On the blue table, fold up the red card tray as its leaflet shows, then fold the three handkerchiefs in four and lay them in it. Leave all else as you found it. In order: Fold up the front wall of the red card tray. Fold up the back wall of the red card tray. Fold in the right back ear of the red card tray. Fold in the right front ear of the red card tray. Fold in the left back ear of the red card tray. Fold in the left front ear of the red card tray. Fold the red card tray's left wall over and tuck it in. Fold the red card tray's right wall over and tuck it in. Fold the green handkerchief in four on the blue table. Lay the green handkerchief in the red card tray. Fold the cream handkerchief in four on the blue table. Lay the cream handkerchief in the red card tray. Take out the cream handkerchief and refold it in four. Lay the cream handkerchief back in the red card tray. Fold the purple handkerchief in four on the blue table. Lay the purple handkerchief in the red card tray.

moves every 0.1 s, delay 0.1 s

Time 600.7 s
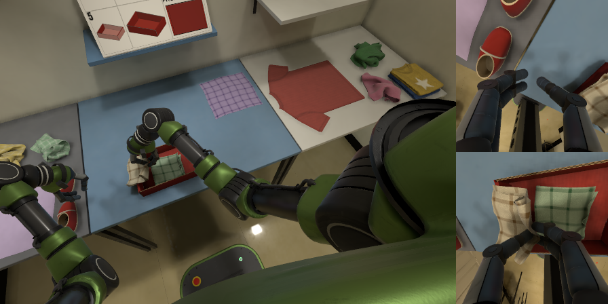C560 R423685347485599494591516537000t500494643i512508645m488507645e511642299 L369682317500600499565500576014t500516646i512485646m488485647e419648247

R513513504499500503500
R513514505499500503500
R512513505499500503500
R513513504499500503500
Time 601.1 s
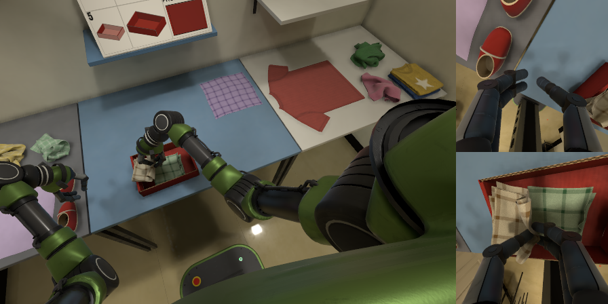C560 R427690349481598492590521537000t500495643i512508645m488507645e515644298 L369681317500600499565500576014t500516646i512485646m488485647e419648247

R513513504499500503500
R513513504499500503500
R513513505499500503500
R514512505
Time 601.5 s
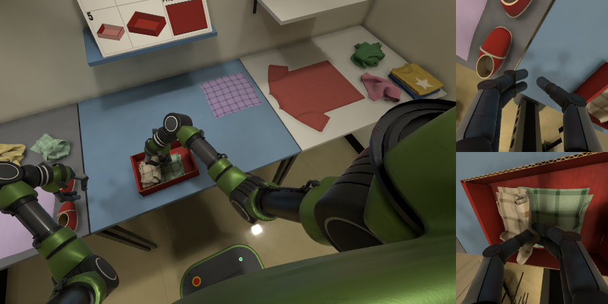C560 R431695351477597491590525537000t500494643i512508645m488507645e518645298 L369681317500600499565500576014t500516646i512485646m488485647e419648247

R514512505
R513510505
R512509504
R509506503
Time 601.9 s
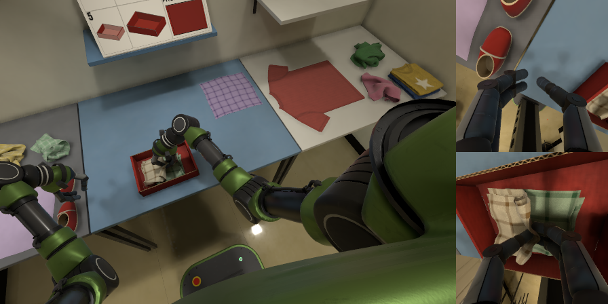C560 R436699353476597490589526537000t500494643i512508645m488507645e520646298 L369681317500600499565500576014t500516646i512485646m488485647e419648247

R507504502
hold
R503500500
R502500500
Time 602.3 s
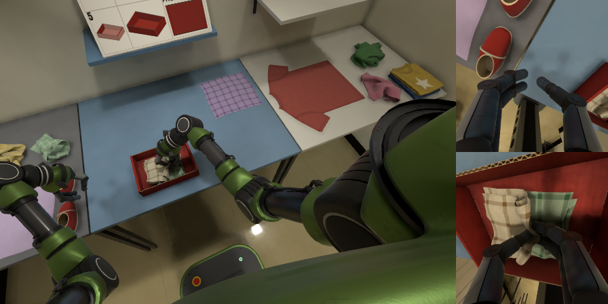C560 R438701353476597490589526537000t500494643i512508645m488507645e521646298 L369681317500600499565500576014t500516646i512485646m488485647e419648247

hold
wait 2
R503499500
R505499501
R506499502
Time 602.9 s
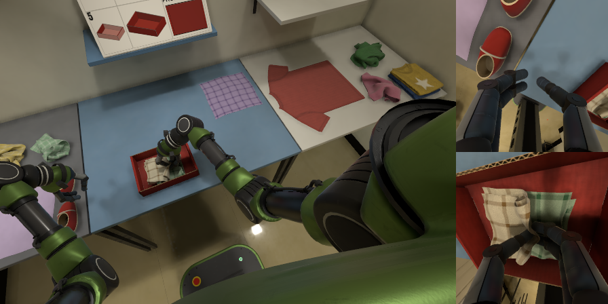C560 R438701354476597490589526537000t500494643i512508645m488507645e521646298 L369681317500600499565500576014t500516646i512485646m488485647e419648247

R506499502
hold
R503499500
hold
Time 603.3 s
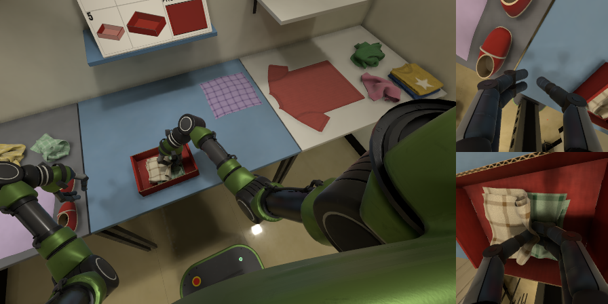C560 R440701354476597490589526537000t500494643i512508645m488507645e522646298 L369681317500600499565500576014t500516646i512485646m488485647e419648247

hold
R504499501501500498500
R506498502502500496500t500504498i500496498m500496498
R507497503502500494500t500493501i500505500m500506500
